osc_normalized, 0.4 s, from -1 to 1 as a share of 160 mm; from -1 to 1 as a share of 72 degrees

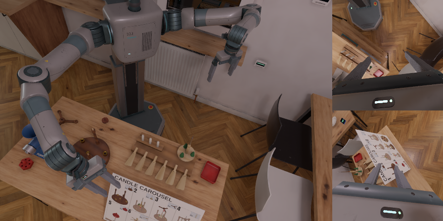R 814 -392 340, 34 40 -85, 4 -91 -41, 50. L 499 317 406, 0 0 -100, 0 100 0, 128. Base. Camera 1081 -379 1185, -50 33 -80, 44 89 10

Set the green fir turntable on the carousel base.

[-0.164, 0.663, 0.100, -0.083, 0.076, -0.028, 0.22, 0.000, 0.002, -0.001, 0.000, 0.000, 0.000, -1.00, 0.000, 0.000, 0.000]
